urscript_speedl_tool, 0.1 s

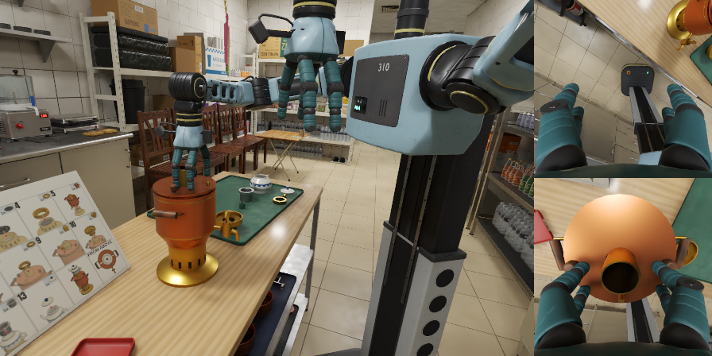R -179 238 715, 1 100 2, 15 -2 99, 81, tips 18 -52 132, 19 46 133, -19 57 131, -19 -56 131. L 62 46 461, 0 100 0, -24 0 97, 112, tips 19 66 131, 19 -66 131, -19 -66 131, -19 66 131. Base. Camera 510, 1 31 95, 100 -5 0

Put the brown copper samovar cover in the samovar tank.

speedl(in_tool([0.005, -0.001, 0.012, 0.00, 0.00, 0.00]), a=5) # right
rq_move(0) # right
set_thumb([0.000, 0.000, 0.000]) # right
set_index([0.000, 0.000, 0.000]) # right
set_middle([0.000, 0.000, 0.000]) # right
set_ring([0.000, 0.000, 0.000]) # right
speedl(in_tool([0.000, 0.000, 0.000, 0.00, 0.00, 0.00]), a=5) # left
rq_move(0) # left
set_thumb([0.000, 0.000, 0.000]) # left
set_index([0.000, 0.000, 0.000]) # left
set_middle([0.000, 0.000, 0.000]) # left
set_ring([0.000, 0.000, 0.000]) # left
set_base([0.000, 0.000, 0.00])
